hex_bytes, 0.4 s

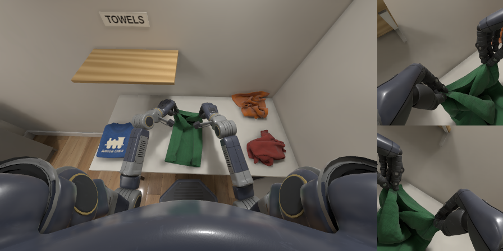R 69 577 406, -24 91 34, -9 -37 92, 0, tips 15 39 124, 17 53 126, 4 52 125, -12 47 122, -28 49 109. L -72 576 421, 31 91 29, -29 38 -88, 0, tips 15 -40 124, 24 -49 125, 4 -52 126, -12 -47 122, -28 -49 109. Base. Head 0 60. Camera 695, 0 87 50, 100 0 0

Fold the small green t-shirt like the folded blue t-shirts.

8965F974A7F27FE7FEFFF8008008008008008008008008008008008008008008008A6A01752800800800FFF800800800800800800800800800800800800800800800800800800800800
